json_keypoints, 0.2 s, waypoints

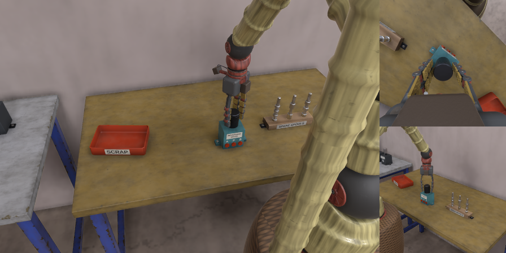R 548 6 942, -1 0 -100, -54 84 0, 55. Camera -191 394 1610, 72 -22 -65, -30 -95 -2
{"arm": {"points": [549.8, 6.1, 1062.4, 568.7, -25.8, 942.3, 528.1, 37.4, 942.6]}}

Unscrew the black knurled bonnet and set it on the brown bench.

{"arm": {"points": [549.4, 6.2, 1062.8, 558.5, -19.2, 942.7, 538.4, 32.1, 942.9]}}
